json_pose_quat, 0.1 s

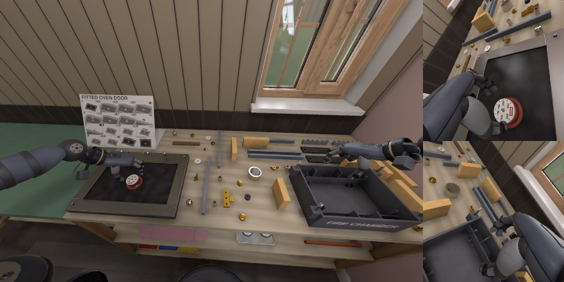R 508 -401 185, 0 0 -100, 82 57 0, 63, tips 15 8 124, 23 86 126, 6 86 125, -10 40 66, -21 39 60. L 435 407 80, 0 0 -100, -63 78 0, 61, tips 15 -9 124, 24 -85 126, 6 -85 125, -10 -40 64, -21 -40 58. Base. Head 8 42. Camera 133 12 599, 73 11 -67, 14 -99 0
{"right": {"position": [0.508, -0.401, 0.185], "rotation": [0.001, -0.461, -0.887, 0.002], "gripper": 0.063, "thumb": [0.015, 0.008, 0.124], "index": [0.023, 0.086, 0.126], "middle": [0.006, 0.086, 0.125], "ring": [-0.010, 0.040, 0.066], "little": [-0.021, 0.039, 0.060]}, "left": {"position": [0.435, 0.407, 0.080], "rotation": [0.002, -0.334, 0.943, 0.001], "gripper": 0.061, "thumb": [0.015, -0.009, 0.124], "index": [0.024, -0.085, 0.126], "middle": [0.006, -0.085, 0.125], "ring": [-0.010, -0.040, 0.064], "little": [-0.021, -0.040, 0.058]}, "base": [0.000, 0.000, 0.000], "head": [0.144, 0.735]}

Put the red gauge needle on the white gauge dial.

{"right": {"thumb": [0.015, 0.007, 0.124]}, "left": {"position": [0.435, 0.407, 0.085], "rotation": [0.001, -0.334, 0.943, 0.002], "thumb": [0.015, -0.008, 0.124], "ring": [-0.010, -0.040, 0.066], "little": [-0.021, -0.040, 0.059]}}
